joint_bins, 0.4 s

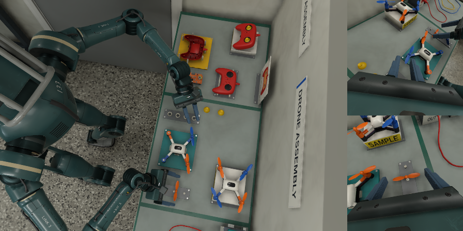R joints 67 46 -82 111 30 -72 -107, 552 -177 38, 69 -1 -72, -1 -100 1, 99. L joints 70 45 -71 91 -88 50 -21, 578 107 104, 37 -64 -67, -87 -50 1, 26. Torso joints 320. Base. Camera 576 -263 1253, -6 31 -95, 98 18 -1

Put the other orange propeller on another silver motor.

123 124 125 119 122 135 129 230 128 128 128 128 128 128 128 61 128 128 128 128
